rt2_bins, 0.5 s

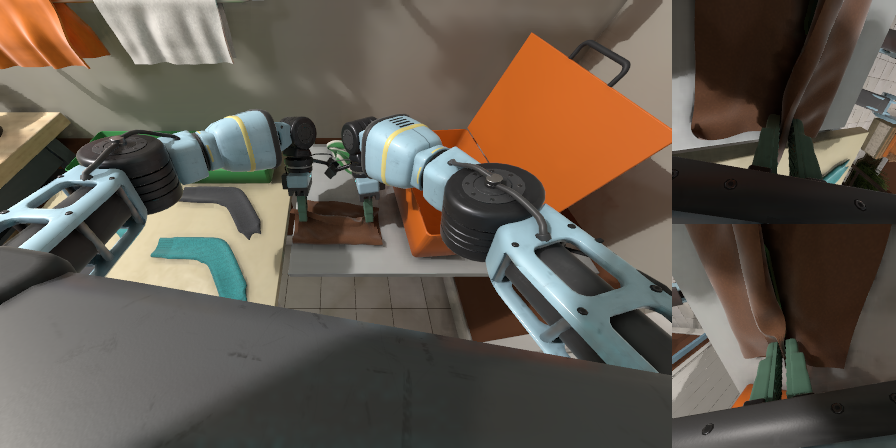R 533 -20 811, -39 -22 -90, 89 17 -43, 7. L 509 155 810, -51 -10 -85, -84 -15 52, 11. Base. Head 9 57. Camera 178 11 1309, 53 9 -84, 16 -99 0

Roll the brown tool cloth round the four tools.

0 132 129 128 129 121 128 215 132 129 128 130 121 128 214 128 128 128 128 128
